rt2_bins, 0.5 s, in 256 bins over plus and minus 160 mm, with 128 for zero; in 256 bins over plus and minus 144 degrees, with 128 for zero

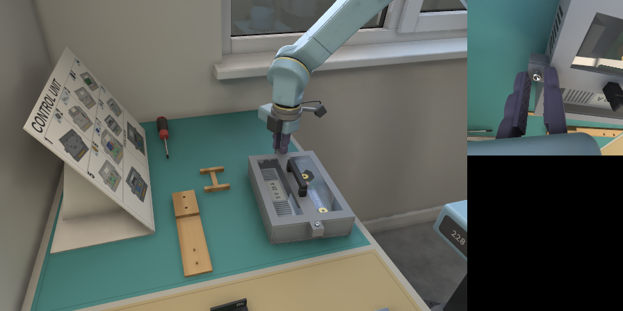R 454 -341 68, 0 0 -100, -34 94 0, 16. Base. Camera 738 264 495, -21 -80 -57, -97 25 1

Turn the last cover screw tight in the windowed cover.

0 124 124 129 128 128 180 199 128 128 128
